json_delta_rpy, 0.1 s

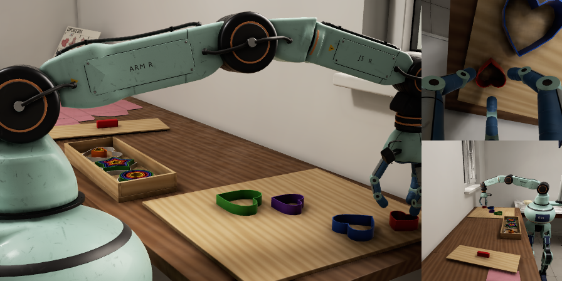R -241 -670 902, 0 1 -100, 97 -25 0, 55, tips 0 -35 147, 31 17 147, -31 18 147. Base. Camera -955 249 1325, 81 -53 -26, -54 -84 0

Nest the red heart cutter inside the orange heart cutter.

{"arm": {"position": {"x": -1.0, "y": 0.6, "z": -5.9}}}
